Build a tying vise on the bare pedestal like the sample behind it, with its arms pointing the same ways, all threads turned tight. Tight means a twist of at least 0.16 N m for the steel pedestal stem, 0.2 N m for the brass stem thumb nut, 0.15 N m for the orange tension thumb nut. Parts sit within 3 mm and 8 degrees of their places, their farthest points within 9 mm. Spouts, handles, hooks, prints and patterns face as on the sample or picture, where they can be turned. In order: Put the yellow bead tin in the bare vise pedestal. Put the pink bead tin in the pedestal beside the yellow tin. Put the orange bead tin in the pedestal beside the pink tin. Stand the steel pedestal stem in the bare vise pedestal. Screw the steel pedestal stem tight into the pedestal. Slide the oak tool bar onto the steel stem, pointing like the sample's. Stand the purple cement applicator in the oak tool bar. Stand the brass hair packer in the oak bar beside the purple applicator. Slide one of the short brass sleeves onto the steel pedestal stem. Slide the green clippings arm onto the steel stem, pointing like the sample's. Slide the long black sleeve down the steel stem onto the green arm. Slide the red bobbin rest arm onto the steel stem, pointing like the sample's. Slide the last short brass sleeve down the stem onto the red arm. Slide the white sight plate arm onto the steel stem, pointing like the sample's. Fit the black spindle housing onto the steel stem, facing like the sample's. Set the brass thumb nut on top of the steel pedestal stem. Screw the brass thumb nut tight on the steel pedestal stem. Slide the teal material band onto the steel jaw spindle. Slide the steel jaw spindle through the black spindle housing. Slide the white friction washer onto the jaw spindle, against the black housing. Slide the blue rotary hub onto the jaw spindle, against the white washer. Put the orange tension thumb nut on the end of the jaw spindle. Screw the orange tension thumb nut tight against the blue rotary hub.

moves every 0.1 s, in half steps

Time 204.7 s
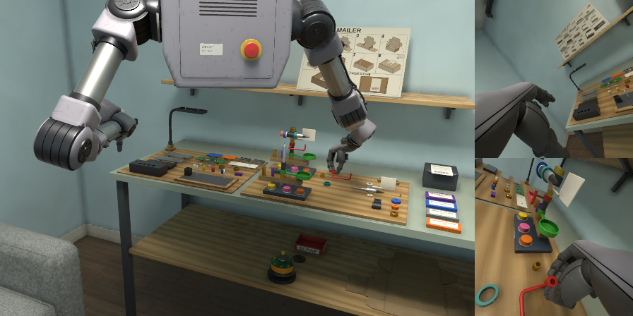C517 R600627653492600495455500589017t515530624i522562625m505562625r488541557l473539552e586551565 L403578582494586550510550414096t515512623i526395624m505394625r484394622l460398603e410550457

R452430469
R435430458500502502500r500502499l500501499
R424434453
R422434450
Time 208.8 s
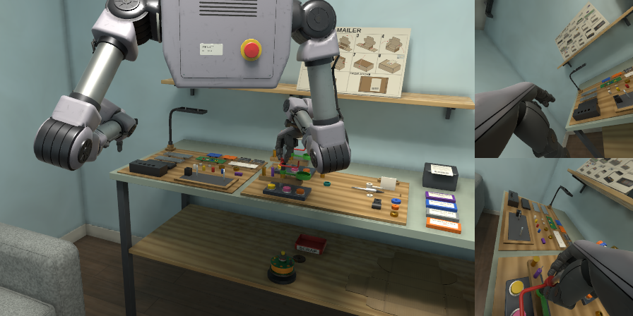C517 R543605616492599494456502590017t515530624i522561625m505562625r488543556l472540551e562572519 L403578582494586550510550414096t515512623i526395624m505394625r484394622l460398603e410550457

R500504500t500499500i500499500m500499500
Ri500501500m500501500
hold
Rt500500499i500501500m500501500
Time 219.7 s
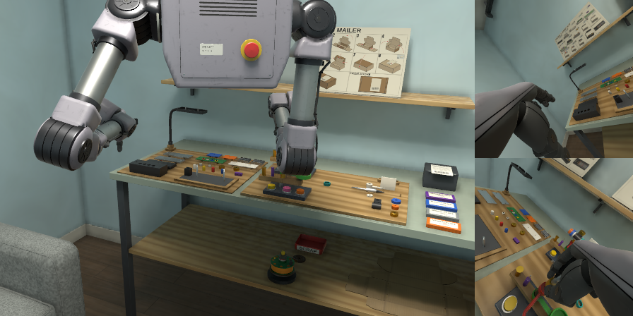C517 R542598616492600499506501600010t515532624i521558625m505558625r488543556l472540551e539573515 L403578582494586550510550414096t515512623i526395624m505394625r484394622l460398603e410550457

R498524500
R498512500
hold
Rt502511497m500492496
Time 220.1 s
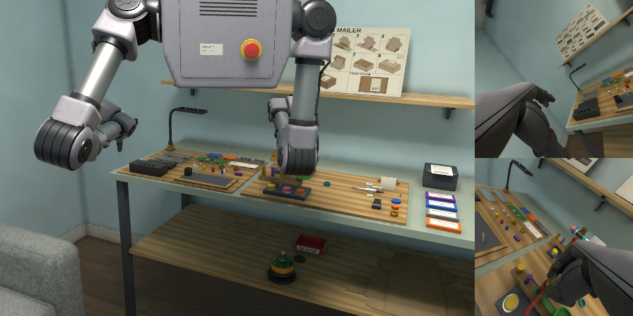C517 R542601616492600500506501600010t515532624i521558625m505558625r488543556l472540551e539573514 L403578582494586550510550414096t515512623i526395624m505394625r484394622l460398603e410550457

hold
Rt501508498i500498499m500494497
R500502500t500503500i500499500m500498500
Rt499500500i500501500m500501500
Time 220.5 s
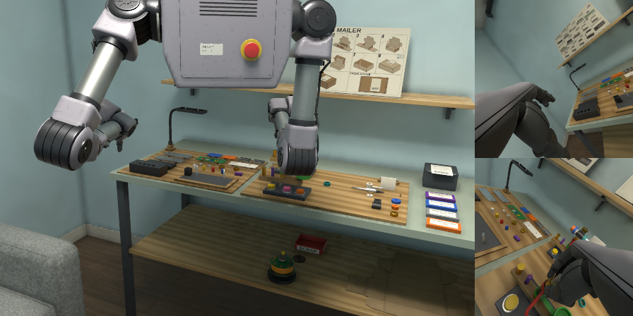C517 R542601616492600500506501600011t515532625i521558625m505558625r488543556l472540551e539573514 L403578582494586550510550414096t515512623i526395624m505394625r484394622l460398603e410550457

Rt499500500m500501500
Rt500499500i500501500m500501500
Rt500499499i500501500m500501500
Rt500497499i500503500m500503500
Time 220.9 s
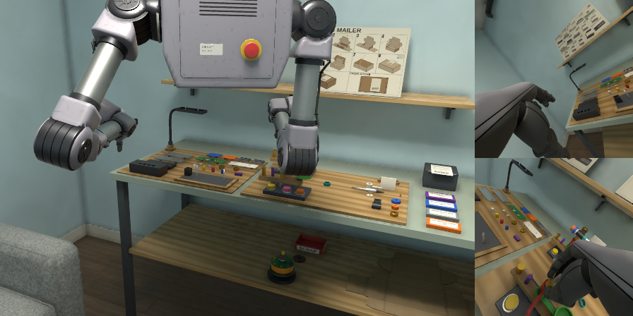C517 R542602616492600500506501600015t515530625i522559625m505560625r488543556l472540551e539573514 L403578582494586550510550414096t515512623i526395624m505394625r484394622l460398603e410550457

Rt500494499i501507500m500509499r500499503l500499502
Rt500495500i501508500m500508500r500499505l500499504
Rt500498500m500505500r500499505l500499505
Rr500499506l500499505
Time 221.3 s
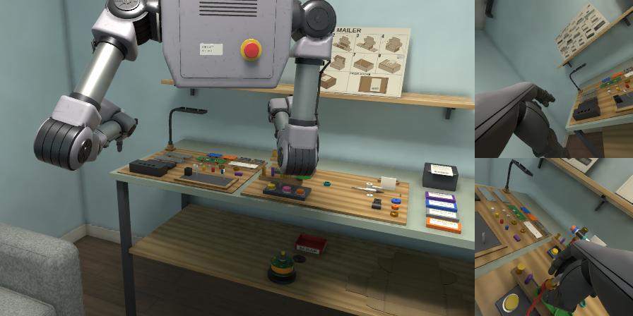C517 R542602616492600500506501600028t514525624i522567625m505568625r488542560l473539555e539573514 L403578582494586550510550414096t515512623i526395624m505394625r484394622l460398603e410550457

Rr500499505l500499504
Rr500499504l500499503
R500498500t501498500i500503500m500502500
R500484500t501495500i500505500m500504500
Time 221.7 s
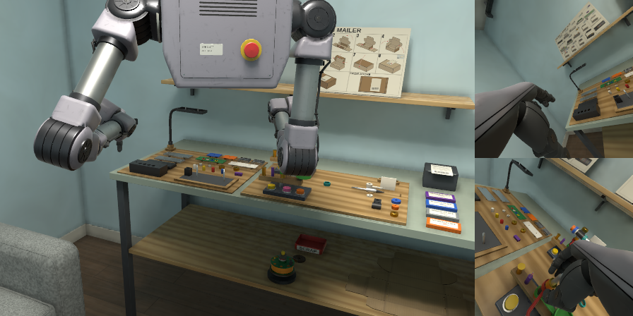C517 R542602616492600500506501600028t515525624i522569625m505569625r489540565l473537559e539573514 L403578582494586550510550414096t515512623i526395624m505394625r484394622l460398603e410550457

R502466500500498500500
R510442503498488498500
R525432506496476497500
R555446510494468497500
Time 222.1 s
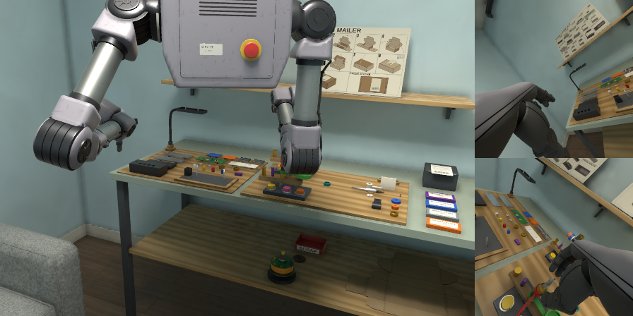C517 R544591616493600498497502600037t515521624i523573625m505572625r489540566l473537559e545574519 L403578582494586550510550414096t515512623i526395624m505394625r484394622l460398603e410550457

R581466514492464497500
R595486516492466499500
R601498515494470499500
R605512513494474501500
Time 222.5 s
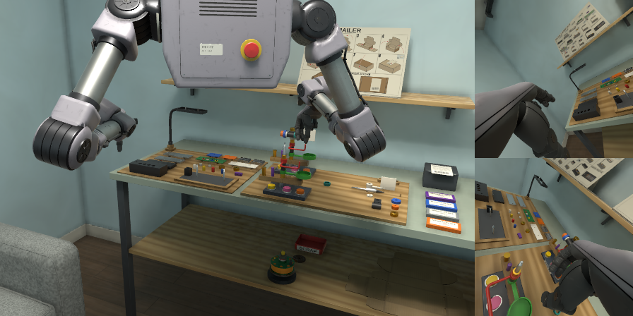C517 R563587619497600492473507596037t515521624i523573625m505572625r489540566l473537559e591560524 L403578582494586550510550414096t515512623i526395624m505394625r484394622l460398603e409550457

R605520515493478503500
R609526518495482503500
R613530518497486504500
R611536516500490502500
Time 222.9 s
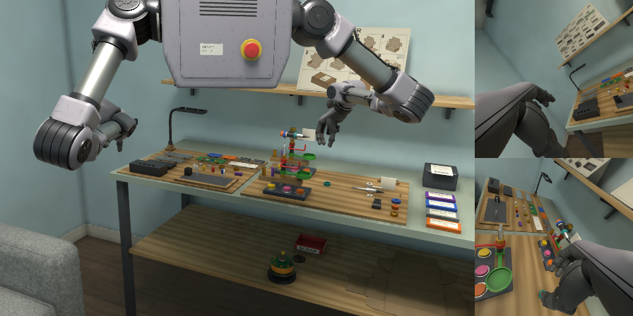C517 R585592622497599488460510591037t515521624i523573625m505572625r489540566l473537559e617534528 L403578582494586550510550414096t515512623i526395624m505394625r484394622l460398603e409550457

R607540517500494502500
R603546515
R601552515502502500500
R595556514506504499500
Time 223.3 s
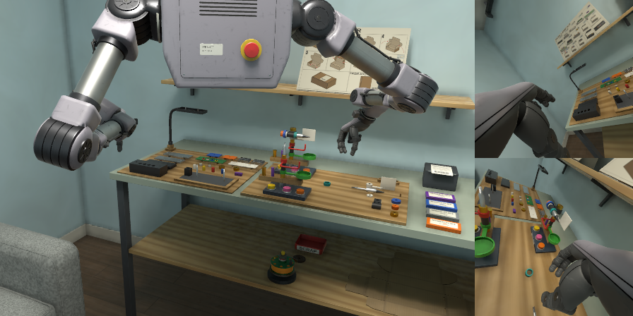C517 R607601626496599488458509590037t515521624i523573625m505572625r489540566l473537559e618531532 L403578582494586550510550414096t515512623i526395624m505394625r484394622l460398603e410550457

R593562513507506497500
R587570511509510495500
R576578509511514494500
R556580506511514494500
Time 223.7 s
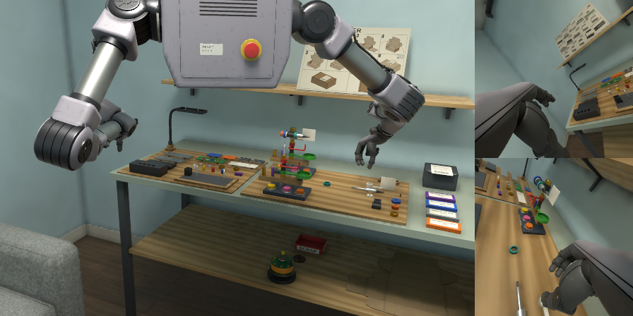C517 R625615628497600494464504593037t515521624i523573625m505572625r489540566l473537559e612539537 L403578582494586550510550414096t515512623i526395624m505394625r484394622l460398603e410550457

R534574503511514494500
R516550502509510493500
R506526499
hold
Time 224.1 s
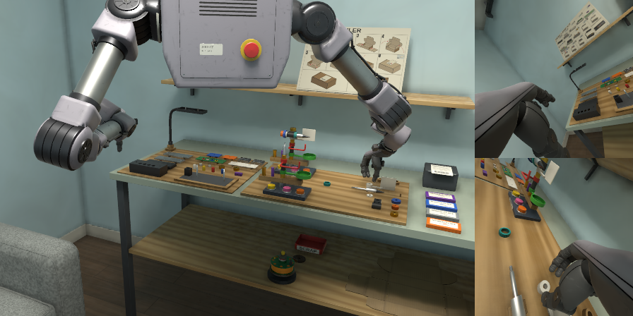C517 R630627629500600500471500596037t515521624i523573625m505572625r489540566l473537559e606545540 L403578582494586550510550414096t515512623i526395624m505394625r484394622l460398603e410550457

hold
hold
hold
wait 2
R498510500500502500500
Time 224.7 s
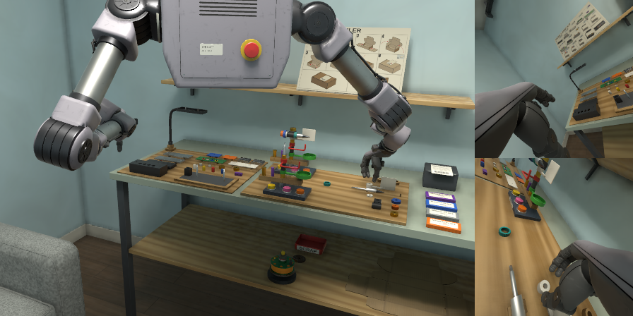C517 R630627629500600500471500596037t515521624i523573625m505572625r489540566l473537559e606545540 L403578582494586550510550414096t515512623i526395624m505394625r484394622l460398603e410550457

R498522500
R498526500
R498522500
R500520498
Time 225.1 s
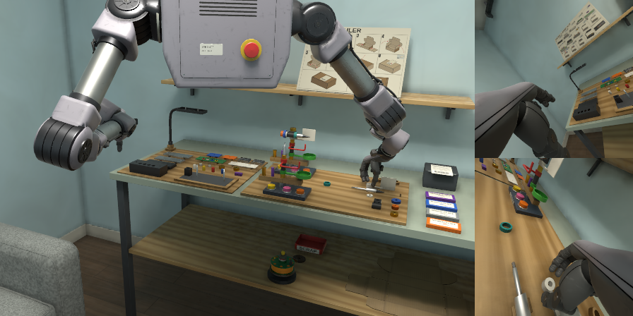C517 R629632629500600500472500596037t515521624i523573625m505572625r489540566l473537559e604547542 L403578582494586550510550414096t515512623i526395624m505394625r484394622l460398603e410550457

R500518500
R498512502
hold
hold
hold
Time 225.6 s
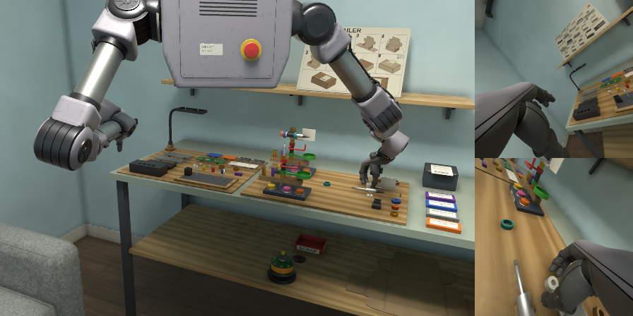C517 R629634629500600500472500596037t515521624i523573625m505572625r489540566l473537559e602548544 L403578582494586550510550414096t515512623i526395624m505394625r484394622l460398603e410550457

Rt500503500i500498500m500497500
Rt500504500i500496500m500495500
Rt500504500
Rt499503500i500496500m500495500
Rt499503500i500496500m500495500
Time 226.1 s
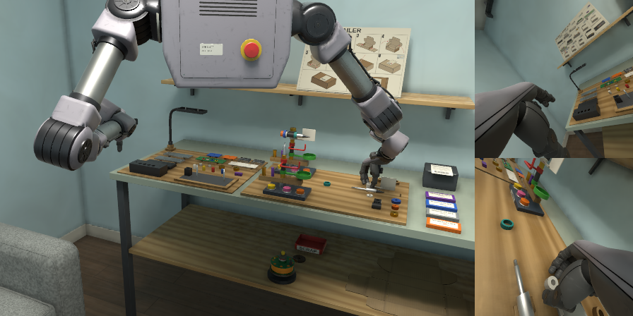C517 R629634629500600500472500596028t515525624i522569625m505567625r489540566l473537559e602548544 L403578582494586550510550414096t515512623i526395624m505394625r484394622l460398603e410550457

Rt500503500m500495500
Rt500503500i500496500m500495500
Rt500503500i500496500m500495500
Rt500499500i500496500m500499500
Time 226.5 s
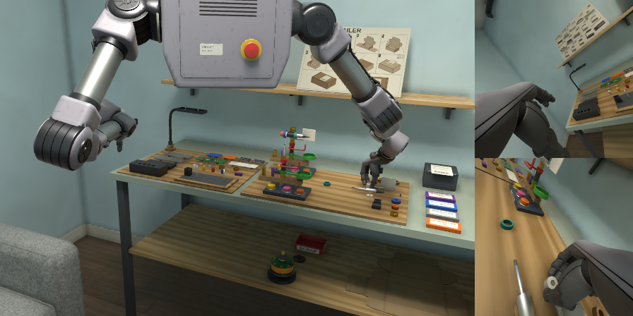C517 R629634629500600500472500596020t515527624i522564625m505562626r489540566l473537559e602548544 L403578582494586550510550414096t515512623i526395624m505394625r484394622l460398603e410550457

Ri500496500
Ri500496500m500501499
Ri500496500
Rt500501500i500501500m500499500
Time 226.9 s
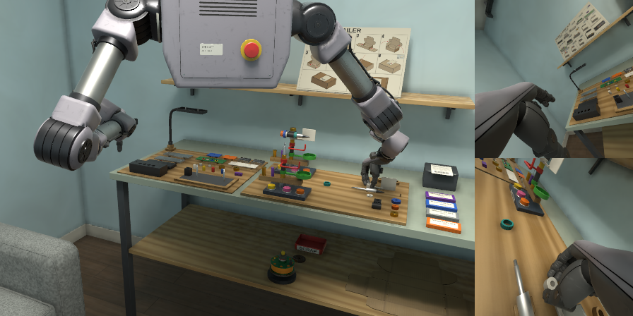C517 R629634629500600500472500596020t515525624i522560625m505562625r489540566l473537559e602548544 L403578582494586550510550414096t515512623i526395624m505394625r484394622l460398603e410550457

Rt501506499i500499499m500497499
Rt501508499m500496499r500500497l500500498
Ri500497499
Rt500507499i500496499m500496499r500500497l500500497
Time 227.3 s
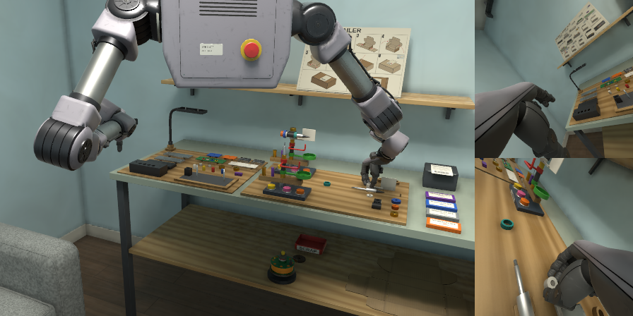C517 R629634629500600500472500596018t515528624i522561625m505561625r489540563l473537558e602548544 L403578582494586550510550414096t515512623i526395624m505394625r484394622l460398603e410550457

Rt500508498i500495499m500495498r500500497
Rl500500498
Rt501510498i500494499m500494498r500500497l500500498
Rr500501497l500500498
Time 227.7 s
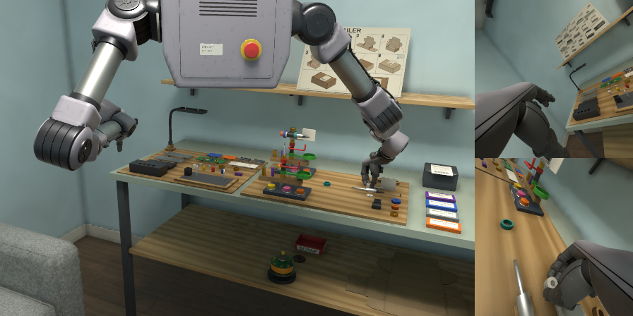C517 R629634629500600500472500596017t515528624i522560625m505561625r489540560l473537555e602548544 L403578582494586550510550414096t515512623i526395624m505394625r484394622l460398603e410550457

R500492500t501511497m500494498l500501498
R500478498r500501498l500501498
R494462499r500501498l500501498
R481448503
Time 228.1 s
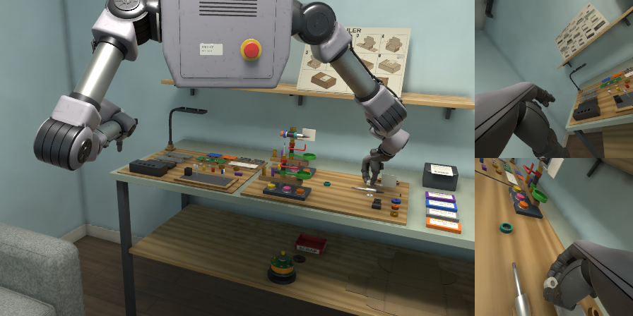C517 R629629629500600500472500596017t515528624i522559625m505560625r488542557l473538552e605547540 L403578582494586550510550414096t515512623i526395624m505394625r484394622l460398603e410550457

R456442508
R430446510r500501499l500501499
R413454512t501512497i500494498m500493498
R405458513500498502500t501514496i499493497m500493497l500501499
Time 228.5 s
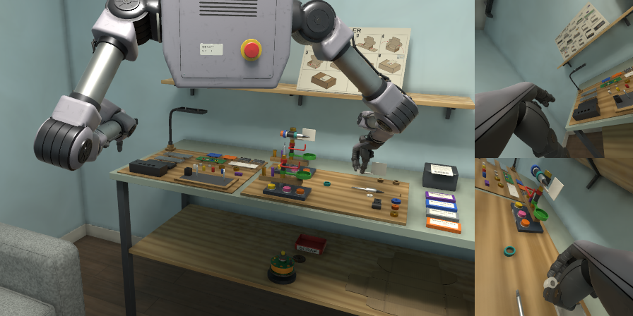C517 R616618631501600500472500596017t515528624i522559625m505560625r488543556l472539551e608545532 L403578582494586550510550414096t515512623i526395624m505394625r484394622l460398603e410550457

R405460513
R407460515l500501500
R405462515
R405464515
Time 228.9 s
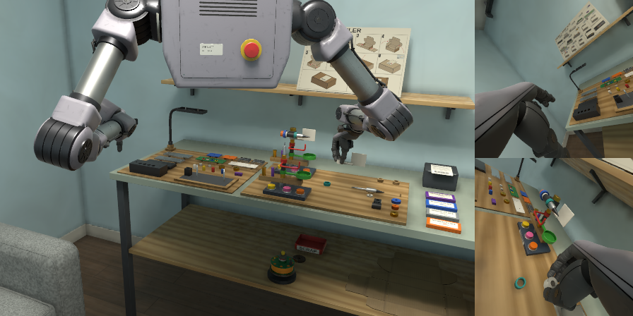C517 R596610633500600500471500596016t515528624i522559625m505560625r488543555l472540551e603550530 L403578582493586550510550414096t515512623i526395624m505394625r484394622l460398603e410550457

R405464515
R405464515
R405464513
R405466513
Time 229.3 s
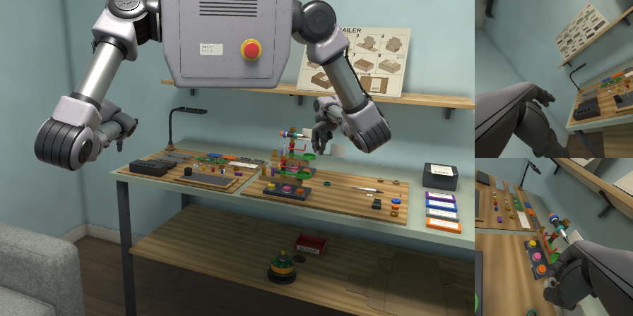C517 R576602636500600500471500596016t515528624i522559625m505560625r488543555l472540551e589561533 L403578582493586550510550414096t515512623i526395624m505394625r484394622l460398603e410550457

R415470512
R430474512
R454482508498498500500
hold
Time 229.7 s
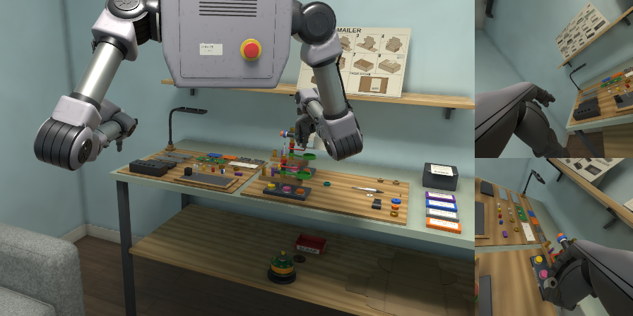C517 R562597638500600500471500596016t515528624i522559625m505560625r488543555l472540551e574567537 L403578582493586550510550414096t515512623i526395624m505394625r484394622l460398603e410550457

hold
hold
R500500500
hold
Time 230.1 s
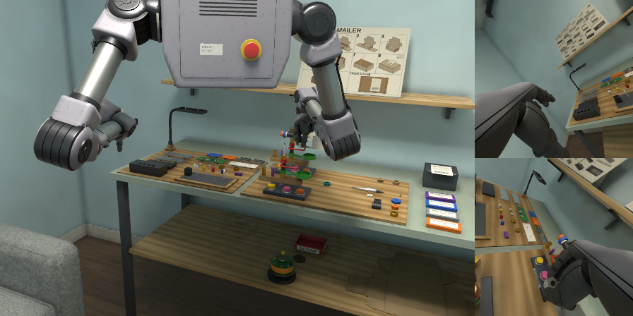C517 R561597638500600499470501595016t515528624i522559625m505560625r488543555l472540551e574568538 L403578582494586550510550414096t515512623i526395624m505394625r484394622l460398603e410550457

B492499500
B478497500
B461495500
B449493500
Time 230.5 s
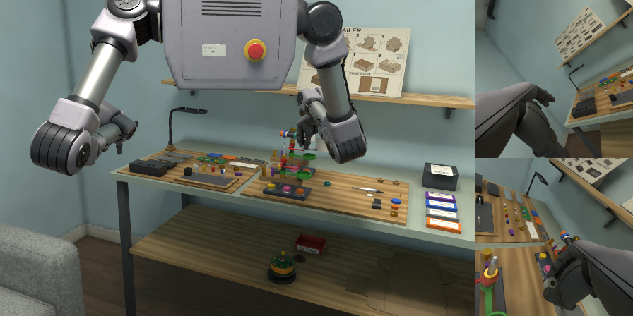C517 R564596628500600499470501595016t515528624i522559625m505560625r488543555l472540551e575568530 L405578572494586550510550414096t515512623i526395624m505394625r484394622l460398603e412550449

R501502496 B444493500
B445493500
R500500502502500500500 B449493500
R500500500 B461495500
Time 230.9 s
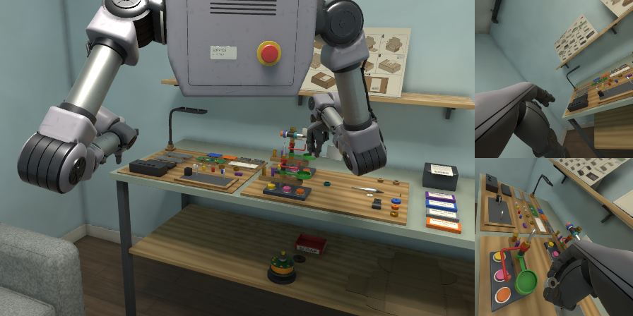C517 R570597605500600500470500595016t515528624i522559625m505560625r488543555l472540551e581568507 L411578549494587550510550414096t515512623i526395624m505394625r484394622l460398603e417550426

B477497500
hold
hold
hold
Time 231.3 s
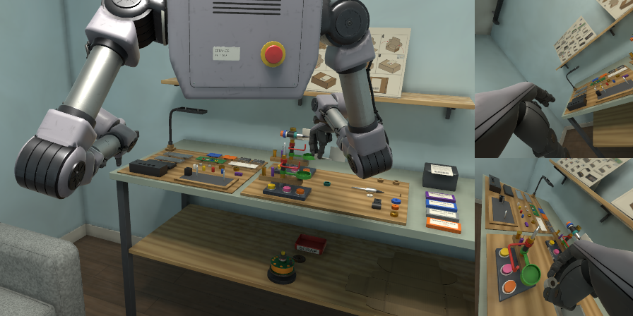C517 R570596603500600500470500595016t515528624i522559625m505560625r488543555l472540551e583568501 L412578547494586550510550414096t515512623i526395624m505394625r484394622l460398603e419550421

hold
hold
hold
R485476508
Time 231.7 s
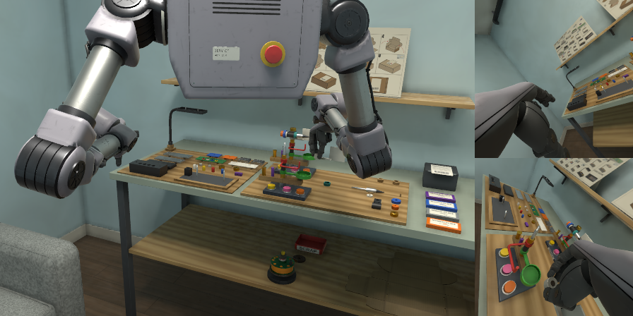C517 R570596603500600500470500595016t515528624i522559625m505560625r488543555l472540551e583568502 L412578547494586550510550414096t515512623i526395624m505394625r484394622l460398603e419550421

R467454516
R441444530
R422452539500498500500
R409462545
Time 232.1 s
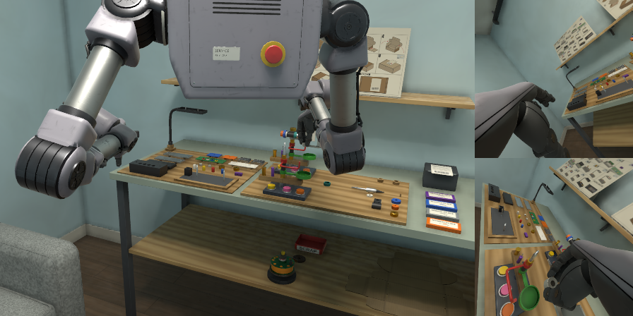C517 R557586609500600500470500595016t515528624i522559625m505560625r488543555l472540551e569569511 L412578547493586550510550414096t515512623i526395624m505394625r484394622l460398603e419550421

R409474543
R424490536
R444504526
R467506516500498498500
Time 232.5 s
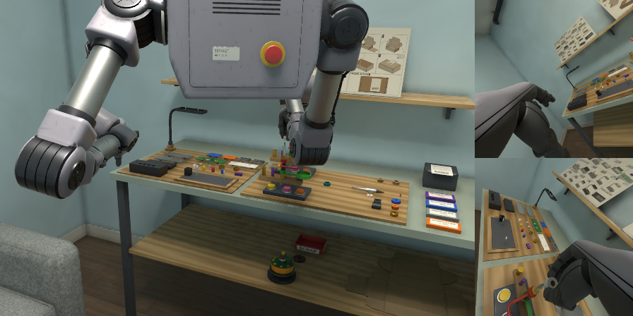C517 R543584616500600500469500595016t515528624i522559625m505560625r488543555l472540551e548568520 L412578547493586550510550414096t515512623i526395624m505394625r484394622l460398603e419550421

Ri500494498m500492496
R500500500500500500500
hold
hold
hold
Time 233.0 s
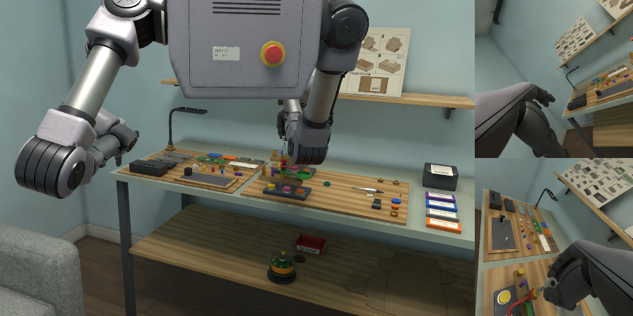C517 R542584616500600500469500595016t515528624i522559625m505560625r488543555l472540551e547567520 L412578547494586550510550414096t515512623i526395624m505394625r484394622l460398603e419550421

hold
R500506500
R498512500
R498518500
R500520500
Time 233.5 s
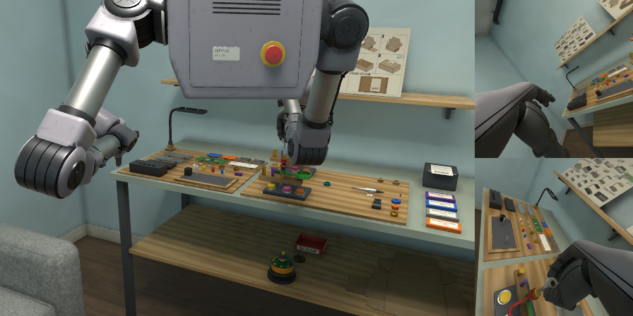C517 R542587616500600500469500595016t515528624i522559625m505560625r488543555l472540551e547568520 L412578547494586550510550414096t515512623i526395624m505394625r484394622l460398603e419550421

R502520500
R500520500
R500522500
R500524500
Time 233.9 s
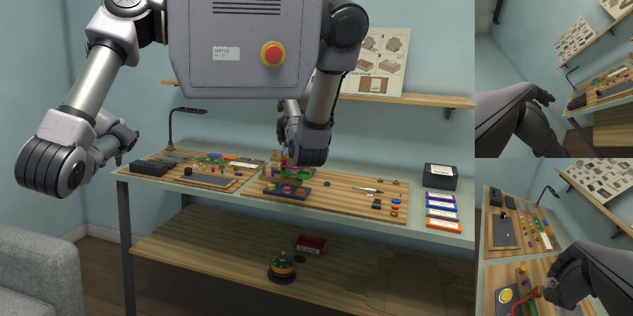C517 R542591616500600500469500595016t515528624i521559625m505560625r488543555l472540551e547568518 L412578547494586550510550414096t515512623i526395624m505394625r484394622l460398603e419550421

R500526500500500498500
R500528500
R500526500
R502520500
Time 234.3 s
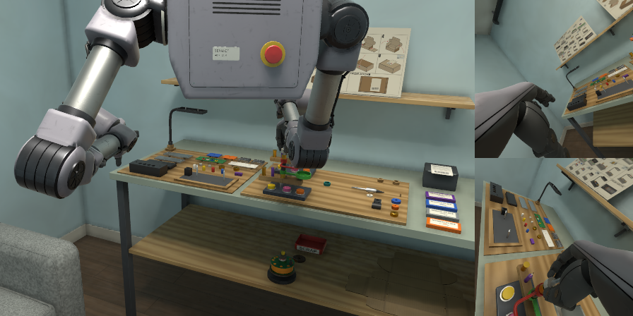C517 R542596616501600500469501595016t515528624i521559625m505560625r488543555l472540551e547569517 L412578547494586550510550414096t515512623i526395624m505394625r484394622l460398603e419550421

R500510500
hold
R500500500
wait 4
R500502500t500507498i500497499m500496498
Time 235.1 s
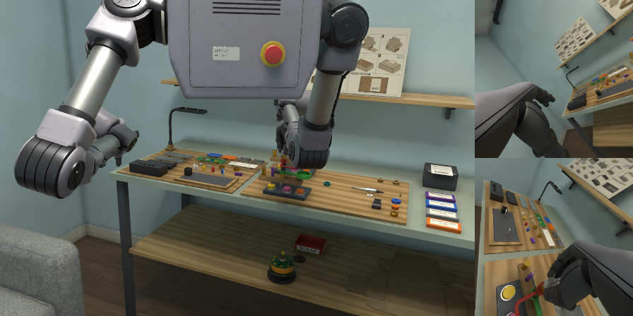C517 R542598616501600500469500595016t515528624i521559625m505560625r488543555l472540551e547569516 L412578547494586550510550414096t515512623i526395624m505394625r484394622l460398603e419550421

Rt500499500i500499500m500499500
R500502500i500501500m500501500
Ri500501500
Rt500500499i500501500m500501500
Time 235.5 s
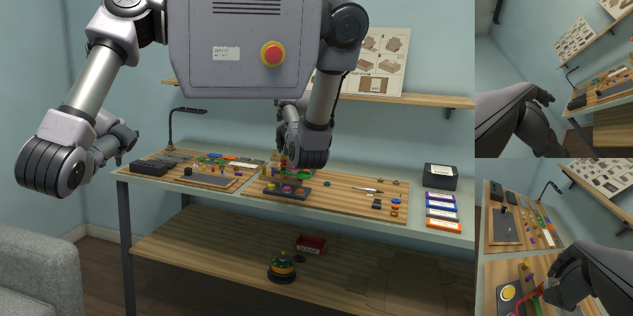C517 R542598616501600500469500595019t515526624i522560625m505561625r488543555l472540551e547569516 L412578547494586550510550414096t515512623i526395624m505394625r484394622l460398603e419550421

Rt500499500i500502500m500501500
Rt500495500i501506500m500506500
Rt500494500i501510500m500510500r500498505l500498504
Rt500496500r500499505l500499504
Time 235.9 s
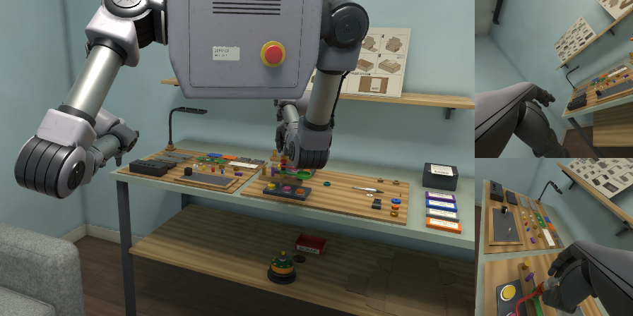C517 R542598616501600500469500595029t515522624i522566625m505567625r488542557l472540552e547569516 L412578547494586550510550414096t515512623i526395624m505394625r484394622l460398603e419550421

Rt500499500r500499505l500499504
Rt500502500r500499505l500499504
Rr500499505l500499504
R500498500t500500501i500502500m500501500r500499504l500499503
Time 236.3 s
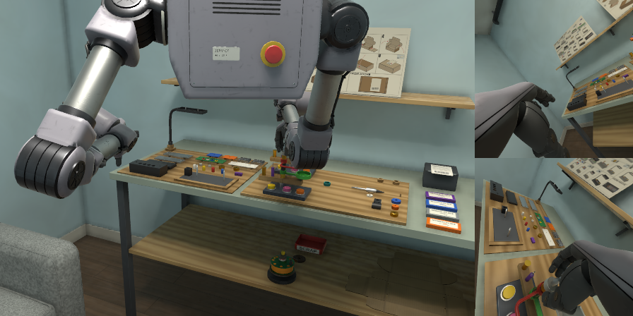C517 R542598616501600500469500595034t515522624i523571625m505571625r489541564l473538558e547569516 L412578547494586550510550414096t515512623i526395624m505394625r484394622l460398603e419550421

R500484500t500499500
R502468500t500499500m500501500
R506446499500494500500
R515430494498488500500
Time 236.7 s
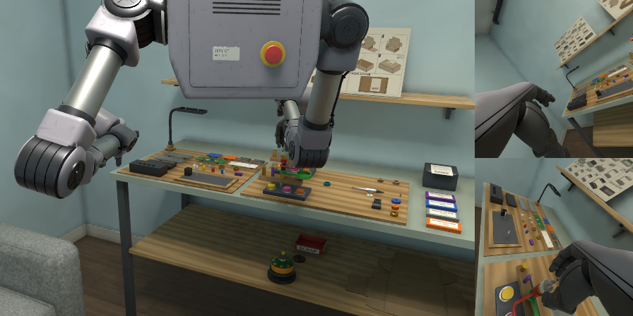C517 R543592616501600500468500595036t515521624i523573625m505572625r489540566l473538559e547569518 L412578547494586550510550414096t515512623i526395624m505394625r484394622l460398603e419550421

R541430484498482502500
R570446474500476502500
R592472463500474500500
R599490458500474500500
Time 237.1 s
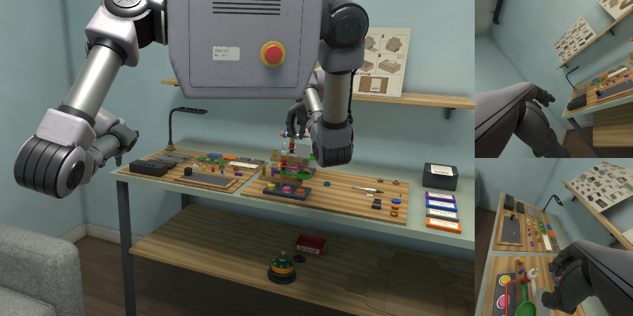C517 R555581611501600500454500589037t515521624i523573625m505573625r489540566l473538559e567567518 L412578547494586550510550414096t515512623i526395624m505394625r484394622l460398603e419550421

R601506458498476502500
R601516458498476502500
R601526460500478502500
R597532459500478502500
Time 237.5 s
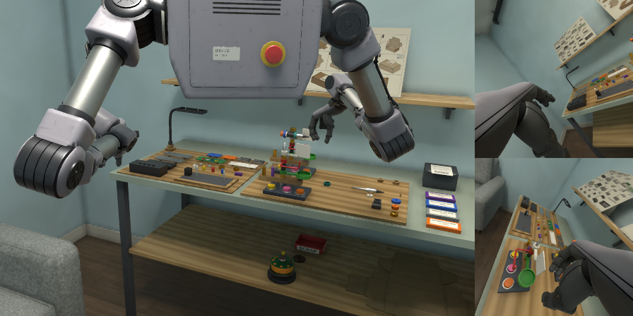C517 R576583603501600500439501579037t515521624i523573625m505573625r489540566l473538559e602556508 L412578547494586550510550414096t515512623i526395624m505394625r484394622l460398603e418550421

R595538461500478502500
R594540463500478500500
R590546464500478500500
R588550464500478502500
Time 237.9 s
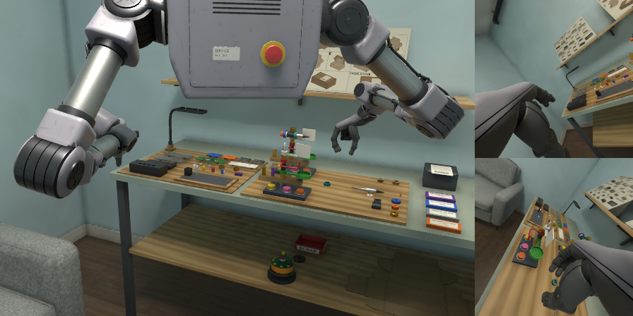C517 R595592595501600500427501568037t515521624i523573625m505573625r489540566l473538559e622538500 L412578547494586550510550414096t515512623i526395624m505394625r484394622l460398603e419550421

R586556466500478502500
R580560467500478500500
R575570468500478500500
R571574472500478500500
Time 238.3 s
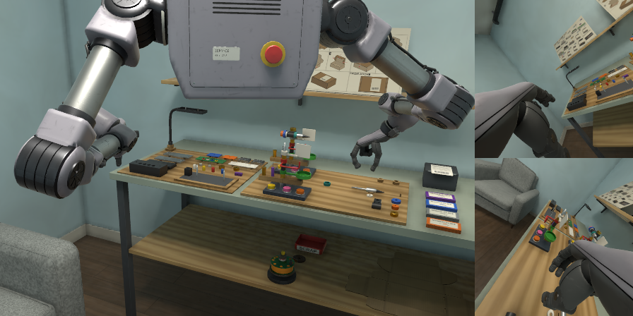C517 R612604588500600500417500556037t515521624i523573625m505573625r489540566l473538559e625534500 L412578547494586550510550414096t515512623i526395624m505394625r484394622l460398603e419550421

R562584475500476500500
R549588481500476498500
R530580486500480498500
R513560494500484498500
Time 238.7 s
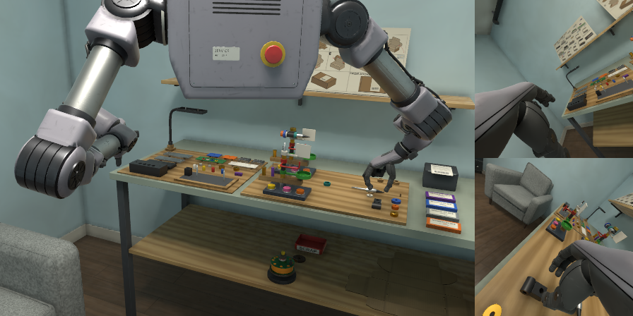C517 R623621584499600500409499542037t515521624i523573625m505573625r489540566l473538559e616543508 L412578547493586550510550414096t515512623i526395624m505394625r484394622l460398603e419550421

R505536497
R500512500
hold
hold
